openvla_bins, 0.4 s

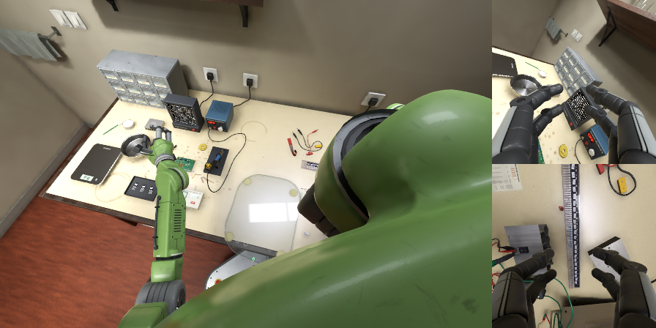R 503 -28 866, 0 50 87, 24 -84 48, 58, tips 18 -37 147, 18 36 147, -18 36 147, -18 -37 146. L -344 -109 736, -50 -64 59, 62 -74 -28, 33, tips 18 25 146, 18 -24 147, -18 -24 147, -18 24 147. Head -32 60. Camera 886, 0 -49 -87

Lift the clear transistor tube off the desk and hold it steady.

128 128 128 128 128 128 117 128 128 128 128 128 128 128 128 128 128 128 128 161 103 124 181 182 146 68 128 128 128 128 128 128 128 128 128 128 128 128 128 128
